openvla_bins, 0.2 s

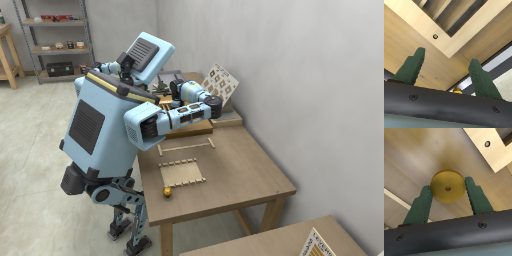R -94 -74 1568, -4 84 54, 23 -52 82, 51. L -360 -238 1776, -3 84 54, -68 38 -62, 68. Base. Camera 1712, 4 -84 -54

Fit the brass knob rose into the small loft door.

138 137 132 128 128 128 94 128 128 128 128 128 128 157 128 128 128
